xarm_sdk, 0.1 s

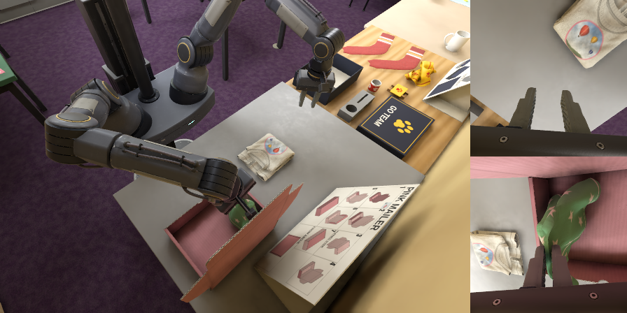R 602 -66 181, 0 34 -94, 0 -94 -34, 8. L 508 344 212, 0 0 -100, -77 -64 0, 31. Base. Camera 792 -285 832, -39 39 -83, 68 73 2
right.set_servo_cartesian([601.7, -66.2, 181.5, -160.1, -0.1, 0.2])
right.set_gripper_position(59)
left.set_servo_cartesian([507.7, 343.6, 211.8, -180.0, 0.3, -50.2])
left.set_gripper_position(243)
base.move(0.0, 0.0, 0.0)

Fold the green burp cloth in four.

right.set_servo_cartesian([601.6, -61.6, 180.7, -159.4, 0.0, 0.2])
right.set_gripper_position(35)
left.set_servo_cartesian([507.6, 343.5, 211.9, -179.9, 0.3, -50.2])
base.move(0.1, 0.0, 0.0)
